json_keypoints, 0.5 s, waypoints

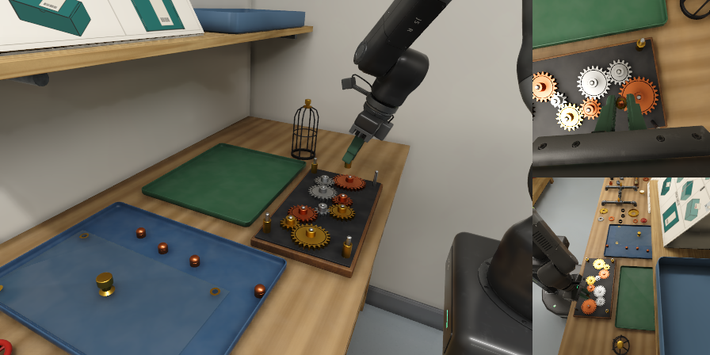R 405 -282 111, 35 -2 -94, -8 -100 0, 15. Camera 263 483 428, 38 -81 -45, -90 -44 4
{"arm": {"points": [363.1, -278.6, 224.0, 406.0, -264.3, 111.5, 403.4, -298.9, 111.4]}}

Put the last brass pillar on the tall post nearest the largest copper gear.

{"arm": {"points": [302.0, -338.1, 224.3, 342.9, -328.1, 111.5, 342.8, -348.1, 111.4]}}
